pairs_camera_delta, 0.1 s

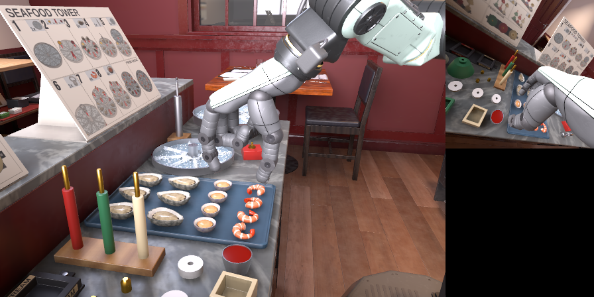R 23 26 526, -1 93 37, -88 -18 43, 37, tips 19 17 148, 20 95 150, 8 52 89, -13 49 80. Base. Camera 404, 0 -93 -36

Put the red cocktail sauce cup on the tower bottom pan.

position x=+0 y=+17 z=+6 rotation rx=+0.0 ry=+0.0 rz=+0.0 grip=-1 thumb thumb_x=+0 thumb_y=+0 thumb_z=+0 index index_x=+0 index_y=+0 index_z=+0 middle middle_x=+0 middle_y=+0 middle_z=-1 ring ring_x=+0 ring_y=+0 ring_z=+0
